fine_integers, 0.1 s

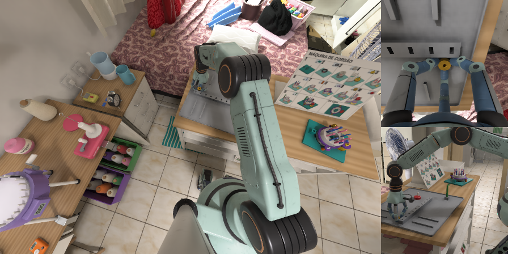R 562 309 23, 0 0 -100, 58 81 0, 22, tips 0 -21 147, 18 11 147, -14 8 147. Base. Camera 26 225 704, 35 10 -93, 26 -96 0
56208,30936,2254,9611,29907,28,2229,0,-2069,14720,1781,1050,14739,-1392,801,14706,0,0,0

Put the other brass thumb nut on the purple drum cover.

56213,30937,3827,9609,29904,29,600,0,-1516,14523,1064,600,14438,-1074,650,14435,1,1,-1
